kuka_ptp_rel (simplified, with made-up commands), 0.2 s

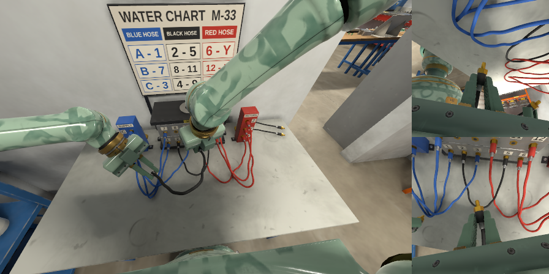R joints 138 4 -133 117 114 -43 88, 407 -19 223, 24 10 -97, 36 -93 -1, 14. L joints 103 54 -112 119 134 -63 112, 358 135 183, -22 -52 -83, 73 -65 21, 14. Torso joints 365. Base. Camera 134 -9 580, 66 -8 -75, -12 -99 0

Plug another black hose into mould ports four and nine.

R: PTP_REL {A1 0.60, A2 -2.42, A3 -0.90, A4 2.77, A5 -12.45, A6 -2.18, A7 16.42}
R: GRIP(0.1)
L: PTP_REL {A1 4.25, A2 1.27, A3 0.57, A4 -0.10, A5 -2.48, A6 -6.33, A7 -3.47}
L: GRIP(0.3)
